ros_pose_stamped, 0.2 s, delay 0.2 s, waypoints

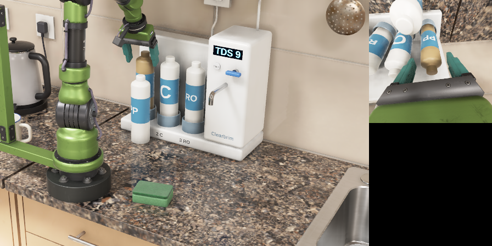R 398 58 241, 39 6 -92, -14 99 0, 78. Camera -1132 -922 831, 81 43 -40, 49 -87 3
pose: {position: {x: 0.3982, y: 0.0579, z: 0.2408}, orientation: {x: -0.070, y: 0.977, z: 0.016, w: 0.202}}
gripper: {position: 0.0780}

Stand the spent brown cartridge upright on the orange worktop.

pose: {position: {x: 0.4246, y: 0.0611, z: 0.1962}, orientation: {x: -0.070, y: 0.977, z: 0.016, w: 0.203}}
